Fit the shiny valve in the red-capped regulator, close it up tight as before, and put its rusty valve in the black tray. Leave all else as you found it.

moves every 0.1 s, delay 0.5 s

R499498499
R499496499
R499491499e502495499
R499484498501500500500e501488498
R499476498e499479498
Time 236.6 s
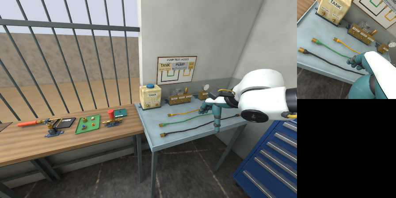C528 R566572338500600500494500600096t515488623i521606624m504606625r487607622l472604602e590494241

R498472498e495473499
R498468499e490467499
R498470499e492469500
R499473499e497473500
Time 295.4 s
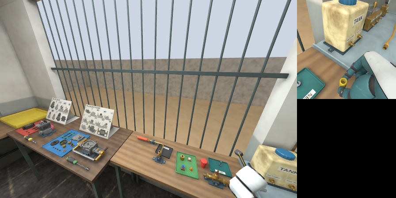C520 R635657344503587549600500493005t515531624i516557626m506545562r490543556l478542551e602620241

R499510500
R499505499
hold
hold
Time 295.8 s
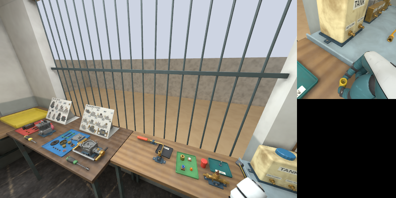C520 R638673342503587549600500493005t515531624i516557626m506545562r490543556l478542551e595627241

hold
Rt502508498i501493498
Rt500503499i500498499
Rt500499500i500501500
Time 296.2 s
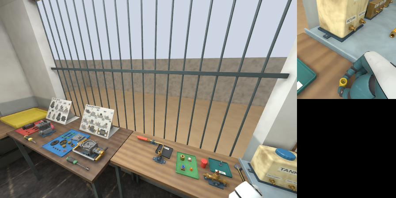C520 R638679342504587549600500493005t515531624i516557626m506545562r490543556l478542551e592629242

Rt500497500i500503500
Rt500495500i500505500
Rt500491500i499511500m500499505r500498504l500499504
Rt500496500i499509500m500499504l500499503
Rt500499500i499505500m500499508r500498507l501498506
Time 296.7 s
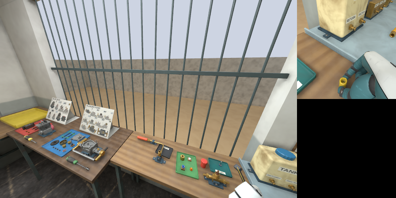C520 R638679342504587549600500493005t515531624i516558626m506545562r490543556l478542551e592629242

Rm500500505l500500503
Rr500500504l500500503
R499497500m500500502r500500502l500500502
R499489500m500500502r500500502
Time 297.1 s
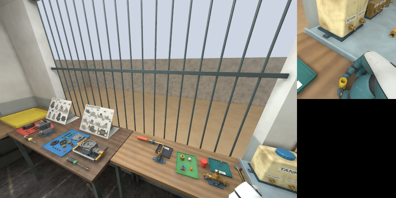C520 R638679342504587549600500493013t515526624i516563626m506545563r490542556l478541551e592629242

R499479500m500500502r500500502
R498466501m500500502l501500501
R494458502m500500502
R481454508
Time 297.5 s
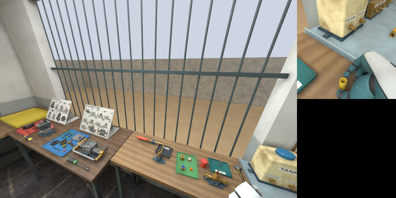C520 R638679342504587549600500493017t515525624i515569626m507544571r490541563l478540557e592629242

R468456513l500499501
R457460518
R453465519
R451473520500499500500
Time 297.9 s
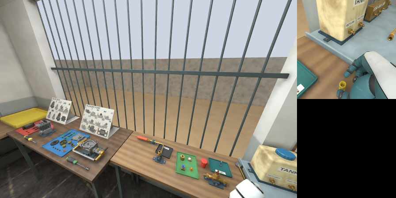C520 R638673342504587549600500493016t515525624i515569626m507544573r490541565l478540558e595626241

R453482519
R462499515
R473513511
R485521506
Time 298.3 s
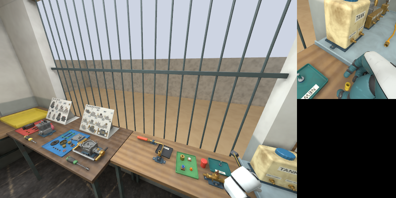C520 R628656347504587549600500493016t515525624i515569626m507543574r490541566l479539560e595626245

R494522502
R499518499
R499513499
R499506499
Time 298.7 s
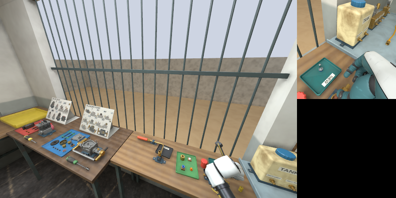C520 R611649353503587549600500494016t515525624i515569626m507543574r490541566l479539560e579635255

hold
hold
hold
Rt500505500i500494500
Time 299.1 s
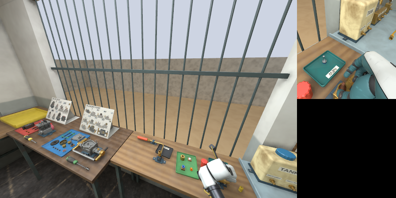C520 R608658355503587549600500494016t515525624i515569626m507543574r490541566l479539560e573638256

hold
Rt500505500i500493500
Rt500504500i501493500
Rt500504500i501494500
Rt500504500i501493500
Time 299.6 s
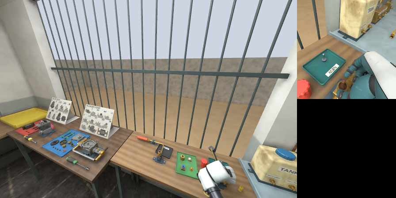C520 R608660355503587549600500494016t515525624i515569626m507543574r490541566l479539560e572638255

Rt500505500i501493500
Rt500505500i501493499
Rt500503500i500497499
Rt500504499i501494498m500500499l500500499
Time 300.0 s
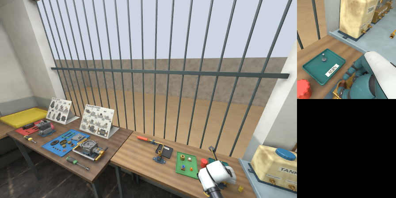C520 R608660355503587549600500494007t515530624i515561626m507544574r490541566l479539560e572638255

R499497500t500506497i501493497m500500497r500500497l501500498
R499490500t500507498i501492498l501500497
R499481500i501492498m500500497r500500497
R499477500t501507498m500500497r500500497l500500497
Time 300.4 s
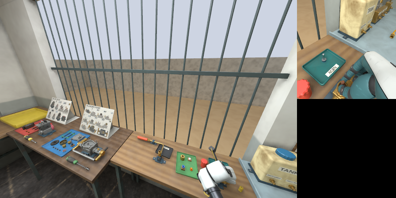C520 R608660355503587549600500494000t515534625i517555626m507544574r490541566l479539560e572638255

R499479499m500500497r500500497
R499487499
Rm500500497r500501498l500501499
hold
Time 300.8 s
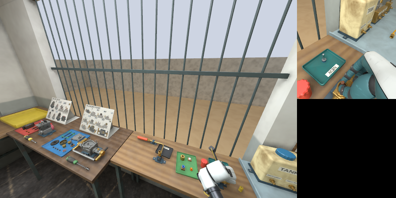C520 R608659355503587549600500494000t515535624i516554626m507544572r490541564l479539558e572638255

R499498500
hold
R494498503500498500500
R487498509500496500500
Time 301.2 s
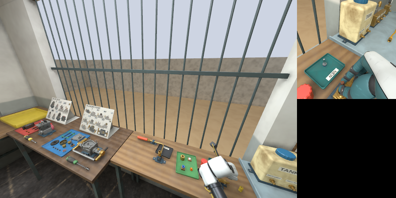C520 R608652355503587549600500494000t515534624i517553626m507544568r490540561l479539555e574637257

R477498518500493500500
R466498527500489500500
R458499533500486500500
R454500536500485500500
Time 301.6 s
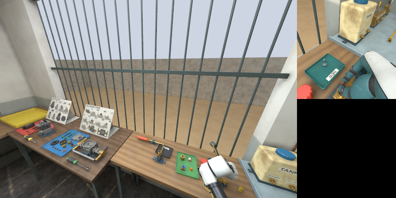C520 R608652355503587549600500494000t515534624i517553626m507544566r490541559l479540554e574637257

R453501537500484500500
R453503537501484500500
R453505538501484500500
R453508537501484500500
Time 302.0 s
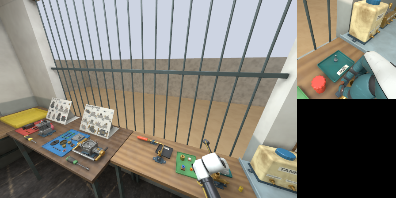C520 R598652363497587549600500505000t515534624i517553626m507544566r490541559l479540554e567638262

R453508537500484500500
R453509537500484500500
R454509537501484500500t503508498i501494498l500501499
R454510537501484500500
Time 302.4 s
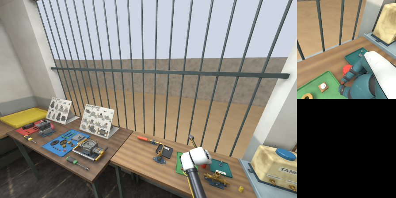C520 R581653377488587547597500526000t515534624i517553626m507544566r490541559l479540554e553637271

R454511536501484500500
R455512535500485500500
R464517529500486500500
R477524518500488501500
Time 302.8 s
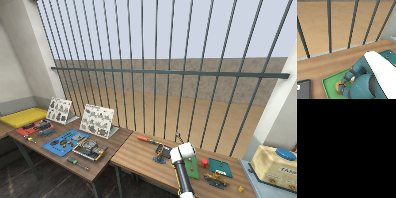C520 R562657392478588543589500546000t515534624i517553626m507544566r490541559l479540554e542633280

R490527507501491501500
R497523501501495501500
R501516499501497500500t500509498
R501511499
